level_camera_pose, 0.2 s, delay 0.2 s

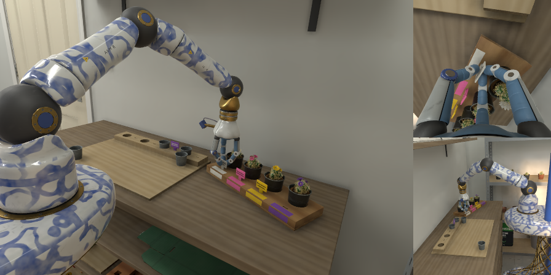R 79 376 836, -3 100 -3, 83 4 56, 8, tips 0 -14 147, 9 6 146, -9 6 146. Base. Camera 435, 2 33 94, 100 -5 0
R520594459497600497583504556008t500500500i500500500m500500500 B500500500

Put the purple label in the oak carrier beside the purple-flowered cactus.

R520594459497600497583504556013i504502501m496501501
